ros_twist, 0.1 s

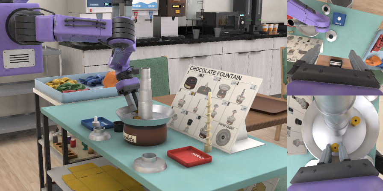R 497 -193 118, 13 -48 -87, -97 -26 0, 25. L 534 -11 463, 0 0 -100, 0 100 0, 94. Base. Camera -310 -1543 537, 51 83 -23, 85 -53 0

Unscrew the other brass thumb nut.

right_twist: {linear: {x: 0.002, y: -0.004, z: 0.000}, angular: {x: 0.00, y: 0.00, z: 1.29}}
right_gripper: {position: 0.015}
left_twist: {linear: {x: 0.000, y: 0.000, z: 0.000}, angular: {x: 0.00, y: 0.00, z: 0.00}}
left_gripper: {position: 0.094}
cmd_vel: {linear: {x: 0.000, y: 0.000}, angular: {z: 0.00}}
